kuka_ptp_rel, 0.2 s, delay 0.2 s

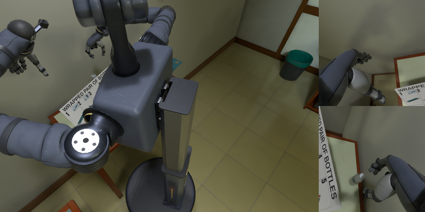R joints 32 85 -34 108 94 -54 -14, 483 -390 316, 0 1 -100, 84 54 0, 45, tips 15 18 124, 24 78 125, 6 78 125, -10 40 65, -21 39 58. L joints 106 16 -81 103 70 -97 84, 509 -24 488, 0 0 -100, -100 0 0, 96, tips 15 12 123, 21 -106 124, 4 -106 125, -13 -107 122, -28 -104 102. Torso joints 839. Base. Camera -196 368 981, 24 -58 -78, -94 -33 -5

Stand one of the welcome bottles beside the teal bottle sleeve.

R: PTP_REL {A1 1.67, A2 -8.35, A3 -1.60, A4 -9.21, A5 -0.09, A6 -2.31, A7 -11.44}
R: GRIP(53.2)
